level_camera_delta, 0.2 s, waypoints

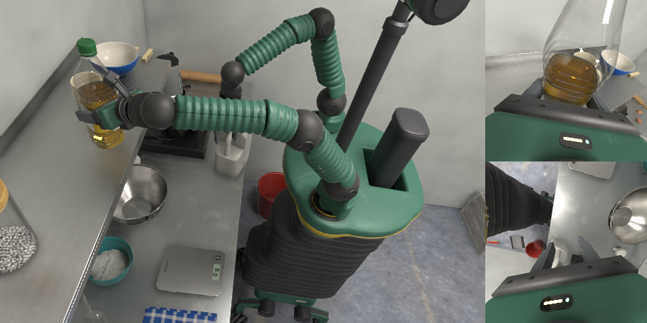R 38 825 879, 0 100 0, -93 0 -38, 54. L -293 568 673, -69 48 54, 62 0 79, 77. Base. Camera 2072, 9 73 68, 99 -12 0

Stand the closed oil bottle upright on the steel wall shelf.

R499501499500500500500 L500502501500500499533 B500500500
